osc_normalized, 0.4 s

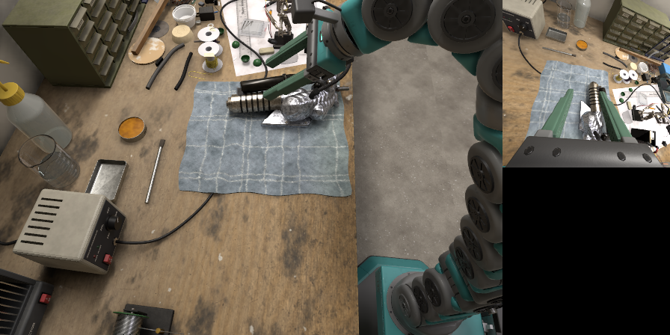R 463 -231 1083, 67 -16 -72, 2 -97 23, 50. Camera 414 177 1504, 13 -48 -87, -99 -12 -8

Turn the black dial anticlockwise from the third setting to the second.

[0.433, 0.394, -0.106, 0.234, -0.112, -0.031, -0.25]
